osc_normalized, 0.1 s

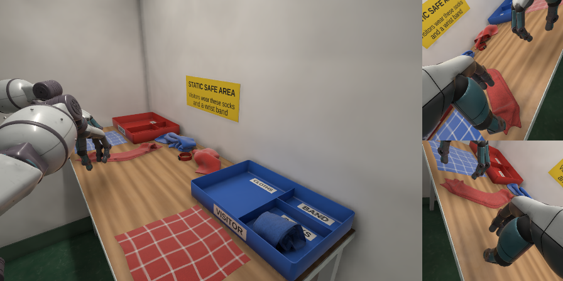R 469 -5 92, 0 0 -100, 73 68 0, 42, tips 21 26 153, 30 89 155, 6 89 155. L 468 251 101, 2 -3 -100, -84 55 -4, 83, tips 21 -5 153, 30 -106 154, 6 -110 154. Base. Camera 382 -884 477, 54 76 -36, 82 -57 1

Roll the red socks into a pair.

[0.000, 0.000, 0.000, 0.000, 0.000, 0.000, 0.29, 0.000, 0.000, 0.000, 0.000, 0.000, 0.000, 0.000, 0.000, 0.000, 0.018, -0.001, -0.033, 0.017, 0.005, -0.002, -0.07, 0.000, -0.024, 0.000, 0.000, 0.027, 0.000, 0.000, 0.022, 0.000, 0.000, 0.000, 0.000]
